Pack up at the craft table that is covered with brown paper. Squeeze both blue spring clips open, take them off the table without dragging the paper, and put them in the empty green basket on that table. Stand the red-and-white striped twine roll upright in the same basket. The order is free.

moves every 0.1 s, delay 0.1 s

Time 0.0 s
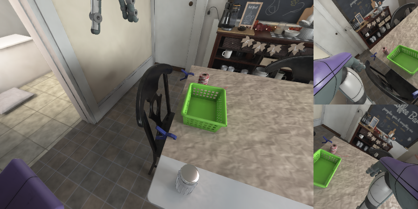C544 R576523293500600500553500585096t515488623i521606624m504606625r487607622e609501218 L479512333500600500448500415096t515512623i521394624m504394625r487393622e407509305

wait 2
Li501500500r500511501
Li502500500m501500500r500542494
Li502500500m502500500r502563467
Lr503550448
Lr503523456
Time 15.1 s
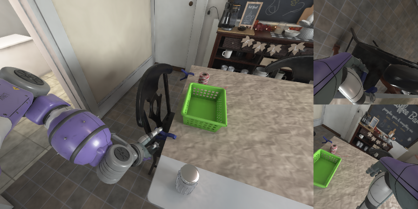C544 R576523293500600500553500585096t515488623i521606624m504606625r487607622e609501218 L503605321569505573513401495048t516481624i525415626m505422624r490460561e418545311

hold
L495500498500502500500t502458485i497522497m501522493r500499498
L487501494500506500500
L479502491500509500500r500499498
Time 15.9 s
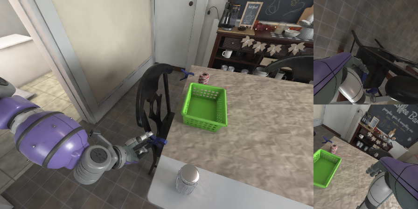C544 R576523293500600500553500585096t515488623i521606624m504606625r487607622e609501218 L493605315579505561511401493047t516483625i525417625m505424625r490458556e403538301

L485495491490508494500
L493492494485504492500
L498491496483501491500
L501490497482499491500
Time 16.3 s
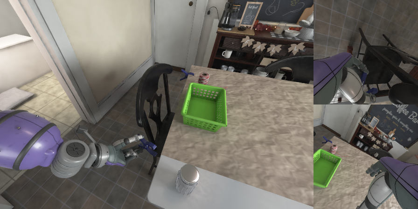C544 R576523293500600500553500585096t515488623i521606624m504606625r487607622e609501218 L486604311586506550504400504047t516483625i525417625m505424625r490458556e391529289

L502490497482498491500
L503490498483497491500
L505491499483496492500
L508490499483496493500
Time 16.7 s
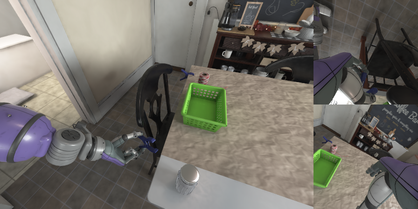C544 R576523293500600500553500585096t515488623i521606624m504606625r487607622e609501218 L487600310586507551490405530047t516483625i525417625m505424625r490458556e387526284

L511489500483495493500
L513488502483493494500
L517487504483491495500
L520488505483491497500t501458485m501521493r500499500
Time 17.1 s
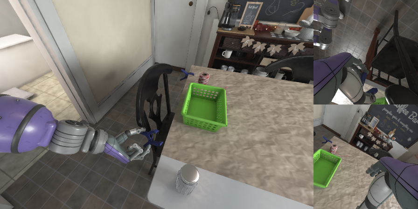C544 R576523293500600500553500585096t515488623i521606624m504606625r487607622e609501218 L491595310582512555478417551047t516483625i525417625m505424625r490458556e388524285

L523487506483490498500
L525487506484489498500
L527487507485488499500
L529487509484488501500
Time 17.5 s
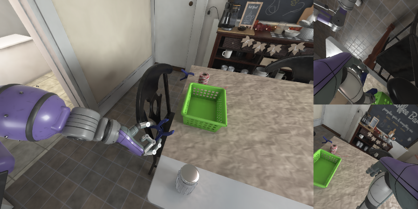C544 R576523293500600500553500585096t515488623i521606624m504606625r487607622e609501218 L499591313575522562468431564048t515483625i525417625m507424625r490457556e392528291

L529487509484487501500
L528487509485487501500
L527488509485488501500
L527488509485488501500
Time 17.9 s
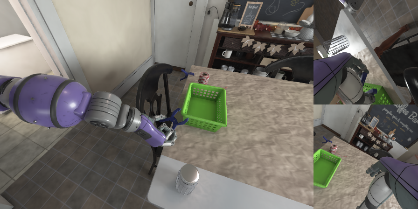C544 R576523293500600500553500585096t515488623i521606624m504606625r487607622e609501218 L512585317561540568454448572048t515483625i525417625m507424625r490457556e402534301

L525488509485488501500
L524488508485488500500
L523488508485488500500
L521488507485488500500e525501514
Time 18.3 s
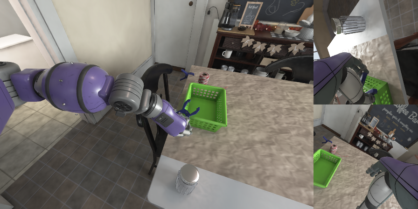C544 R576523293500600500553500585096t515488623i521606624m504606625r487607622e609501218 L522581321548556567441464573048t514483625i525417625m507424625r490457556e414538310

L519488507484487500500e524498513
L517489507485488500500t504458484
L517491507485488500500
L516492508485487499500
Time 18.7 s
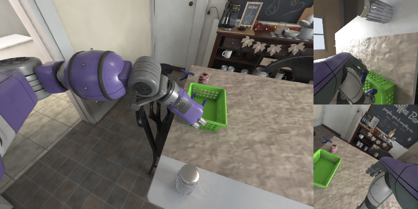C544 R576523293500600500553500585096t515488623i521606624m504606625r487607622e609501218 L530576323537571560429480567048t515483624i525417625m507424625r490457556e424538315

L515494508485487499500
L514497509485487500500
L514500509486487500500
L512502508486487500500
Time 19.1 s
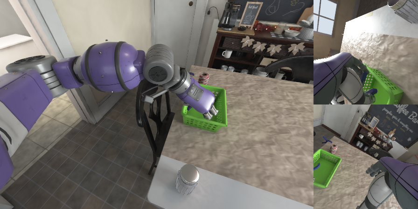C544 R576523293500600500553500585096t515488623i521606624m504606625r487607622e609501218 L536575326526583549417494556048t515483624i525417625m507424625r490457556e432539318

L510504508487488500500
L508504507490490500500
L506504505493492500500
L504503503496495500500
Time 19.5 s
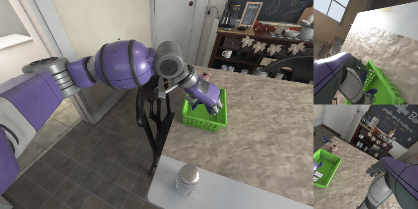C544 R576523293500600500553500585096t515488623i521606624m504606625r487607622e609501218 L541576329519591536409503540048t515483624i525417625m507424625r490457556e437541319

L501501502498498500500
L500500501
hold
hold
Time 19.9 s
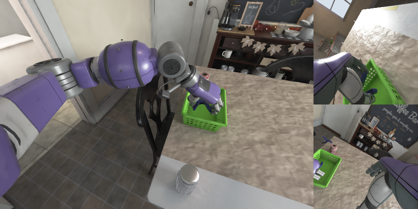C544 R576523293500600500553500585096t515488623i521606624m504606625r487607622e609501218 L541577330517593533407504536048t515483624i525417625m507424625r490457556e439541320

L502502502499497500500t505458485i496522496
L504504504497493501500
L506507507495489502500
L508510508494487502500
